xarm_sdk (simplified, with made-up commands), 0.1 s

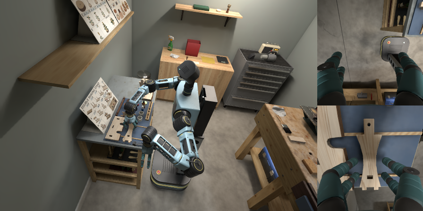R 445 95 76, -1 0 -100, -100 3 1, 48, tips 18 -32 131, 19 32 131, -19 32 131, -19 -32 131. L 263 422 217, 0 0 -100, 0 -100 0, 112, tips 19 66 131, 19 -66 131, -19 -66 131, -19 66 131. Base. Camera 230 978 1155, 1 -74 -67, -99 -11 11
right.set_servo_cartesian([444.5, 94.6, 76.2, 179.4, -0.1, -91.9])
right.set_gripper_position(368)
right.move_thumb(18.4, -32.2, 131.2)
right.move_index(18.6, 32.4, 131.0)
right.move_middle(-18.6, 32.5, 131.1)
right.move_ring(-18.6, -32.2, 131.3)
left.set_servo_cartesian([262.6, 421.6, 217.5, 179.8, 0.2, -0.1])
left.set_gripper_position(850)
left.move_thumb(18.6, 66.1, 131.0)
left.move_index(18.6, -66.1, 131.0)
left.move_middle(-18.6, -66.1, 131.0)
left.move_ring(-18.6, 66.1, 131.0)
base.move(0.0, 0.0, 0.0)

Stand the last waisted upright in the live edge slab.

right.set_servo_cartesian([444.9, 94.3, 73.6, 179.8, 0.0, -91.4])
right.move_thumb(18.4, -32.3, 131.2)
right.move_index(18.6, 32.2, 131.0)
right.move_middle(-18.6, 32.7, 131.1)
right.move_ring(-18.6, -32.4, 131.4)
left.set_servo_cartesian([262.8, 421.4, 217.5, 179.8, 0.2, -0.1])
base.move(0.1, -0.1, 0.0)
